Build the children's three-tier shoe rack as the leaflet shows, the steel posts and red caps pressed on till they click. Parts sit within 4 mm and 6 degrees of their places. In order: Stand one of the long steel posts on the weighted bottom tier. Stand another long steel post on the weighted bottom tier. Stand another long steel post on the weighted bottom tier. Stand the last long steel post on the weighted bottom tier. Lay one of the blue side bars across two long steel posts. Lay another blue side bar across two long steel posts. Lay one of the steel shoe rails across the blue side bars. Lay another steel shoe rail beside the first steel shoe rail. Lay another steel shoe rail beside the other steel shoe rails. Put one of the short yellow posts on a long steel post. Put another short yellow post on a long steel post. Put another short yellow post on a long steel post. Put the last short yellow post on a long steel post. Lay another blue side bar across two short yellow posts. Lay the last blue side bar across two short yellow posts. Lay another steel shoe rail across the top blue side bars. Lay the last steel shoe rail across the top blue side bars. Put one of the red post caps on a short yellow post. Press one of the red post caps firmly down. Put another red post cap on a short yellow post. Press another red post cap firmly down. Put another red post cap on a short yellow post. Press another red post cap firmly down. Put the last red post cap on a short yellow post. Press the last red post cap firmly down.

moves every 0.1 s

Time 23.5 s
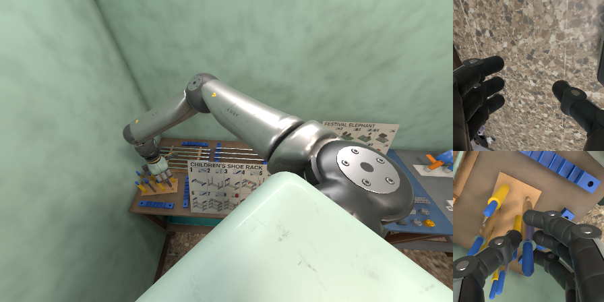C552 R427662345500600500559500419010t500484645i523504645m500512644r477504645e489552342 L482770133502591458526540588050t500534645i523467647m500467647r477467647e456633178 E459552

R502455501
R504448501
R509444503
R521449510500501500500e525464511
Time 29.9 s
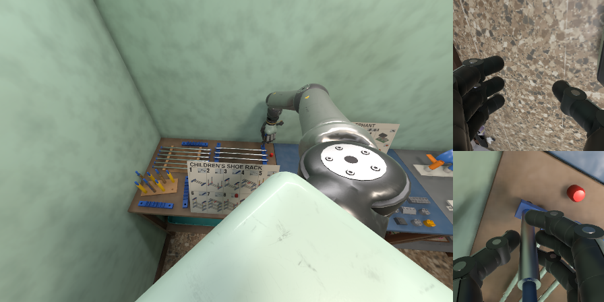C552 R567680419500600499544499410015t500482645i523506645m500514644r477506645e568566356 L481769133502591458526540588050t500534645i523467647m500467647r477467647e455633177 E459552

R500507499501500500500i500514501m500511502r500514501
R500506498t500496500i500511501m500507502r500511501
R500506499t500500501m500502501
R500508498i500503501m500499501r500503501
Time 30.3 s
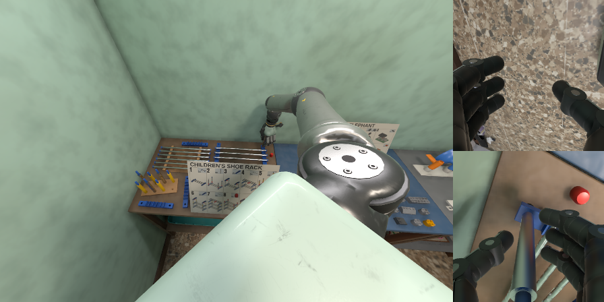C552 R567683420500600500544500410033t500475645i523520646m500525646r477520646e567569356 L482770133502591458526540588050t500534645i523467647m500467647r477467647e455633178 E459552

R500512498t500501500m500498500
R500514498m500497500
R500514498
hold
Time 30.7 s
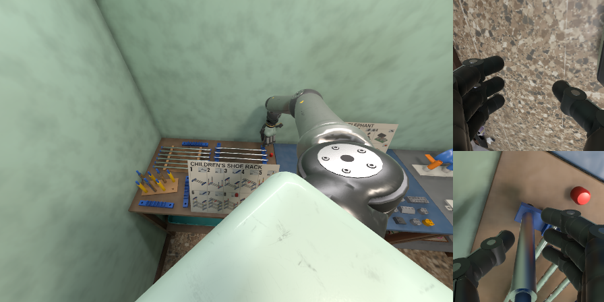C551 R568684421499600501543501410029t500476645i523521647m500523646r477521647e567570357 L482770134502591459526540588050t500534645i523467647m500467647r477467647e456633180 E459552

hold
R500505499
R500496499
R501484500
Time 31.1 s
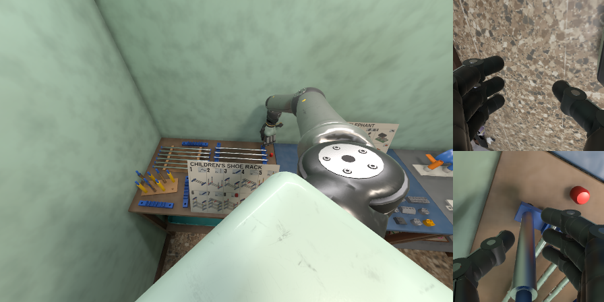C552 R567683420499600500544500410029t500476645i523522647m500522646r477522647e568568356 L482770133502591458526540588050t500534645i523467647m500467647r477467647e455633178 E459552

R500472499
R500465497
R499462496
R498455498
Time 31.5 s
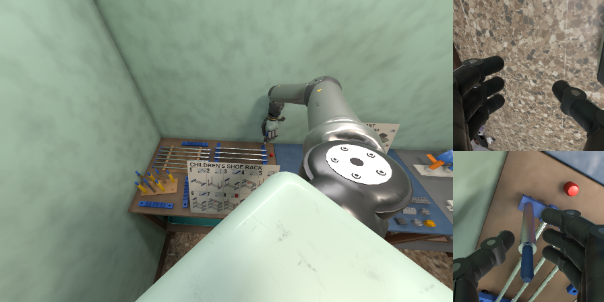C552 R567670419500600500544500410029t500476645i523522647m500522646r477522647e575559355 L481769133502591458526540588050t500534645i523467647m500467647r477467647e455633177 E459552

R492452497
R473462493499502500500
R453475488499503501500
R441488485499504501500
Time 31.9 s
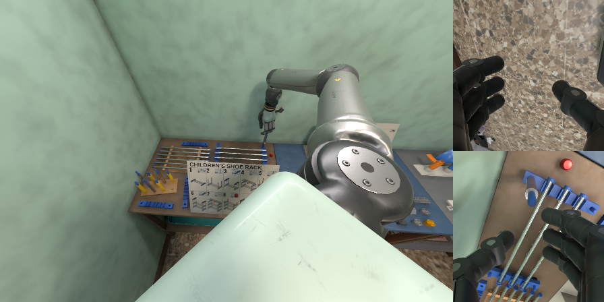C552 R556654417499600500542500409029t500476645i523522647m500522646r477522647e579551353 L481769133502591458526540588050t500534645i523467647m500467647r477467647e454633177 E459552

R439495484499505501500e483497507
R440499483499505501500e479498508
R442499482499505502500e479499508
R442499481499505503500e478501509
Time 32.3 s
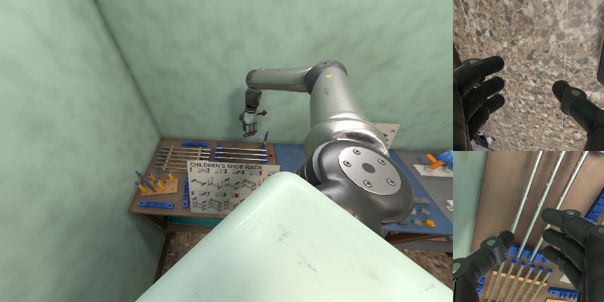C552 R530653410497600499534500406029t500476645i523522647m500522646r477522647e571550357 L482769133502591458526540588050t500534645i523467647m500467647r477467647e455633177 E459552

R442499481499506503500e476503507
R442499480499506502500e472502507
R442499479499506502500
R442498477499507503500
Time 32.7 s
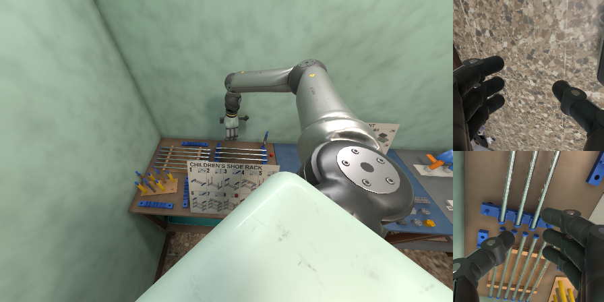C552 R504653402494600498526500403029t500476645i523522647m500522646r477522647e559551360 L482769133502591458526540588050t500534645i523467647m500467647r477467647e455633177 E459552

R444499476499507502500
R445499475500507502500
R445499473500507503500
R445499471500507503500
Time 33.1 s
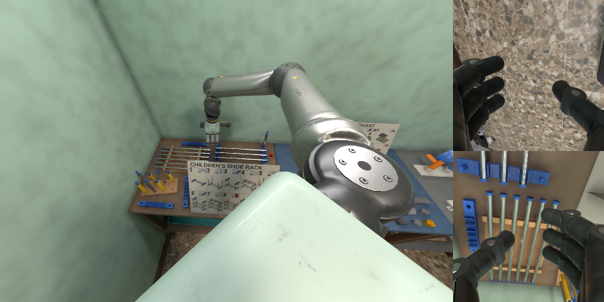C552 R479653392490600498515500401029t500476645i523522647m500522646r477522647e546553361 L482769133502591458526540588050t500534645i523467647m500467647r477467647e455633177 E459552

R446498470499507503500e465505500
R447499470499507503500e464503498
R447499468500507502500
R449499467500506502500
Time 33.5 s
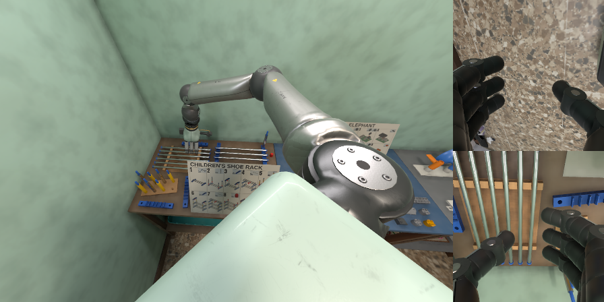C552 R458653381487599499505500400029t500476645i523522647m500522646r477522647e531555360 L482769133502591458526540588050t500534645i523467647m500467647r477467647e455633177 E459552

R449499466500506503500
R450499465500506503500
R450499464500506502500
R451499464500505502500
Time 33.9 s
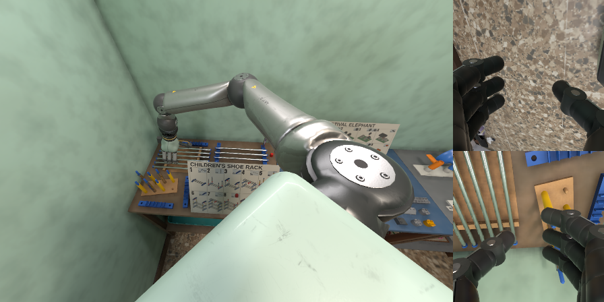C552 R432653364484599500495500400029t500476645i523522647m500522646r477522647e513559355 L482769133502591458526540588050t500534645i523467647m500467647r477467647e455633177 E459552

R452499464500505502500
R454500463500505502500
R457501465500504502500e458503475
R463505470500503501500 Le502499500
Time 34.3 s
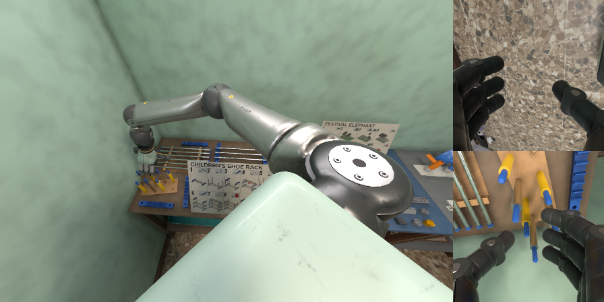C552 R412654349481598502488499401029t500476645i523522647m500522646r477522647e496561346 L482770133502591458526540588050t500534645i523467647m500467647r477467647e456633178 E459552

R471509476501502501500
R482513485
R491512492500501501500
R498507497
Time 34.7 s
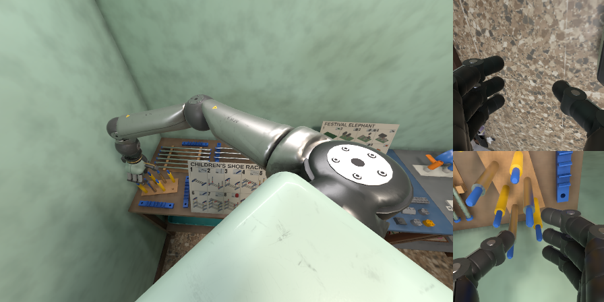C552 R402659342481598503485500401029t500476645i523522647m500522646r477522647e486564338 L482770133502591458526540588050t500534645i523467647m500467647r477467647e456633178 E459552

hold
R502499500
hold
hold
hold
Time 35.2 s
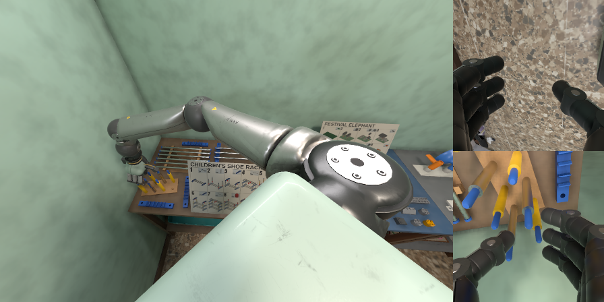C552 R402660342480598503485500401029t500476645i523522647m500522646r477522647e486565338 L482770133502591458526540588050t500534645i523467647m500467647r477467647e456633178 E459552

R502500500
R503500501
hold
hold
hold
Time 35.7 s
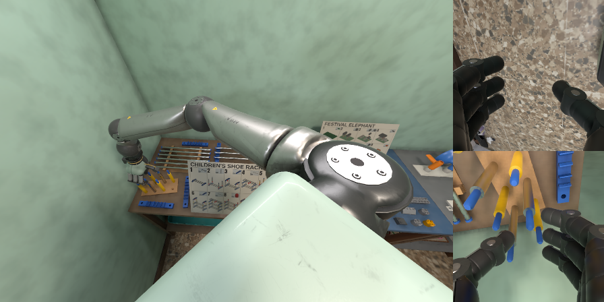C552 R402660342480598503485500401029t500476645i523522647m500522646r477522647e486565338 L482770133502591458526540588050t500534645i523467647m500467647r477467647e456633178 E459552

R500505499
R500512498
R500520498
R501524499
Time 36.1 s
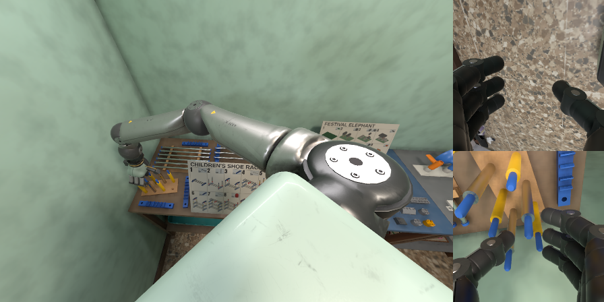C552 R402665342480598502485499401029t500476645i523522647m500522646r477522647e485568336 L482770133502591458526540588050t500534645i523467647m500467647r477467647e456633178 E459552

R501522500
R501518500
R501512499
R502508500
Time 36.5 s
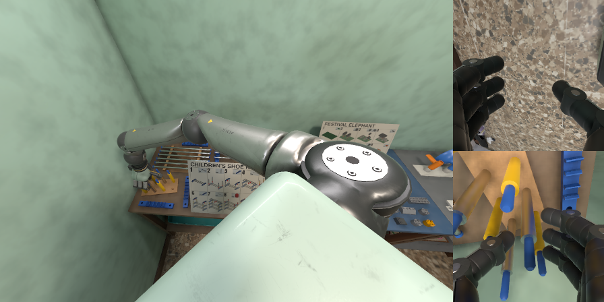C552 R402673342480598502485499401029t500476645i523522647m500522646r477522647e483573332 L482770133502591458526540588050t500534645i523467647m500467647r477467647e456633178 E459552

R502503500
hold
hold
Rt500507500i500491500m500491500r500491500
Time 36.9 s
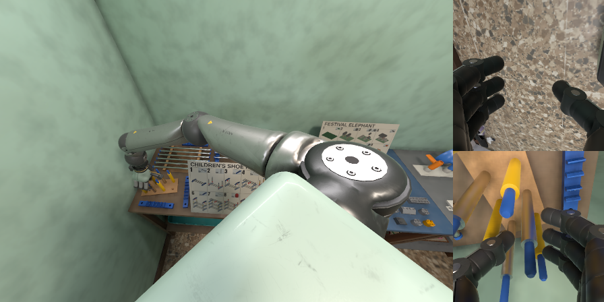C552 R402675342480598503485500401029t500476645i523522647m500522646r477522647e483573332 L482770133502591458526540588050t500534645i523467647m500467647r477467647e456633178 E459552

Ri500488499m500482494r500488499
Ri500488498m500482493r500488498
Ri500489497m500483492r500489497
Rt500506499m500484491
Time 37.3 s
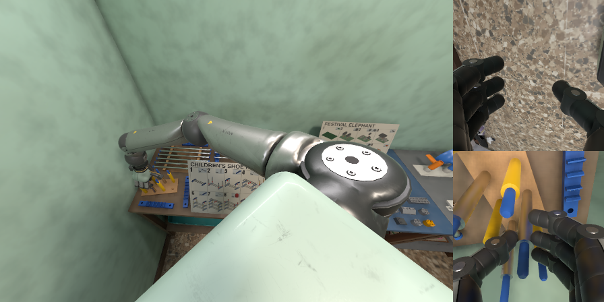C552 R402675342480598503485500401012t500480646i523508645m500509643r477508645e483573332 L482770133502591458526540588050t500534645i523467647m500467647r477467647e456633178 E459552

Rt500509498i500495499m500484491r500495499
Rt500513497m500484491
Rt500517496m500484491
R501499499t500520494
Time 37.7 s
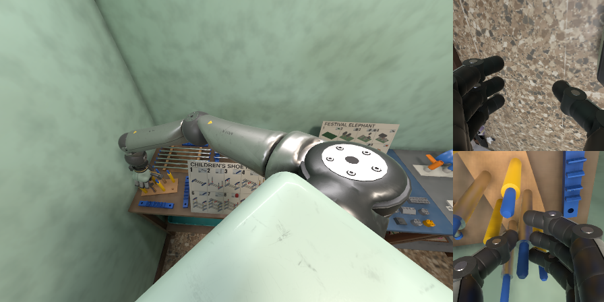C552 R402675342480598503485500401011t500481646i523504644m500509643r477504644e483573332 L482770133502591458526540588050t500534645i523467647m500467647r477467647e456633178 E459552

Rt500522492
hold
hold
R501491499
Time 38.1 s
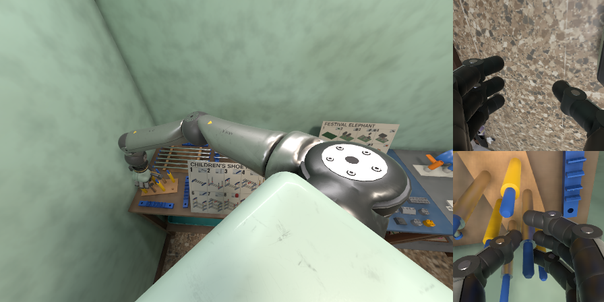C552 R402675342480598503485500401010t500485646i523504644m500512643r477504644e483573332 L482770133502591458526540588050t500534645i523467647m500467647r477467647e456633178 E459552

R501482500
R501474500
R502469500500501500500
R502462500500502500500
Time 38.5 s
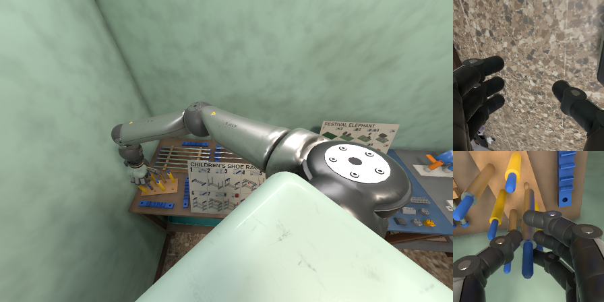C552 R402663342480598503484500401010t500485646i523504644m500512643r477504644e485568336 L482770133502591458526540588050t500534645i523467647m500467647r477467647e456633178 E459552

R501455500500503500500
R501448499500504500500e502470509
R502444500499505500500
R506442502499506500500
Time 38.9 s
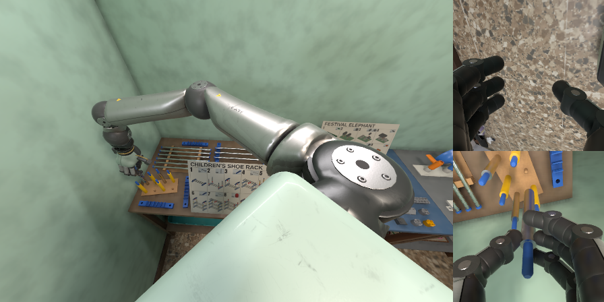C552 R402640342480598504478500403010t500485646i523504644m500512643r477504644e488556341 L482770133502591458526540588050t500534645i523467647m500467647r477467647e456633178 E459552

R513448506500507499500e510464510
R529466514500510499500e523461517
R545484522500513500500e539470525
R554499525499516500500e544490526
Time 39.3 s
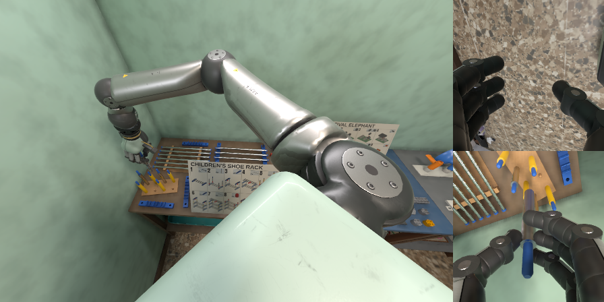C552 R417628349481598508461500408010t500485646i523504644m500512643r477504644e499541349 L482770133502591458526540588050t500534645i523467647m500467647r477467647e456633178 E459552

R555505525499517500500e545501523
R553508524499517499500
R553508523500518499500
R553507521500520500500
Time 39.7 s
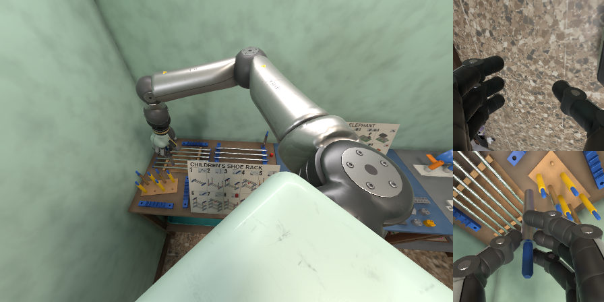C552 R440631359484598512437500422010t500485646i523504644m500512643r477504644e519543358 L482769133502591458526540588050t500534645i523467647m500467647r477467647e455633177 E459552

R554507521500521500500
R555507520500521499500e543496507
R554507518499521499500e541491504
R554507517500521500500e543497502
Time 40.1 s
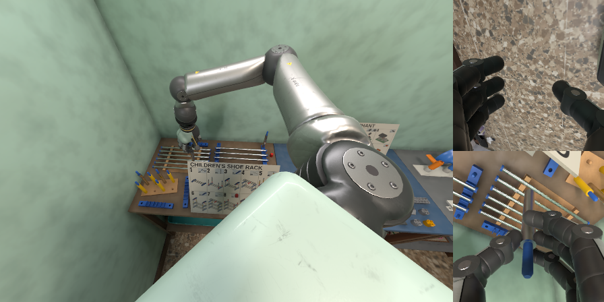C552 R464635368489598516415499447010t500485646i523504644m500512643r477504644e539543361 L482770133502591458526540588050t500534645i523467647m500467647r477467647e456633177 E459552

R555508516500522500500e544504500
R555507515500522500500e543506497
R556508513500522499500e544506495
R557507511500522499500e542505493
